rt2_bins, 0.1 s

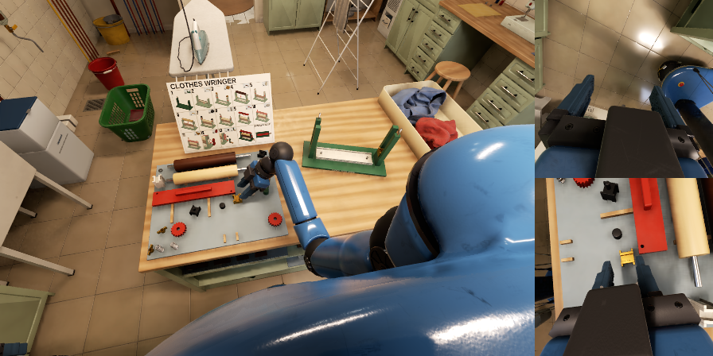R 505 -118 907, 13 60 -79, 98 -21 0, 39. L 321 669 842, 0 0 -100, 0 -100 0, 94. Base. Head -25 57. Camera 94 -29 1619, 50 -23 -84, -42 -91 0

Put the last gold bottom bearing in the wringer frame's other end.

0 130 129 119 128 128 128 149 128 128 128 128 128 128 0 128 128 128 128 128
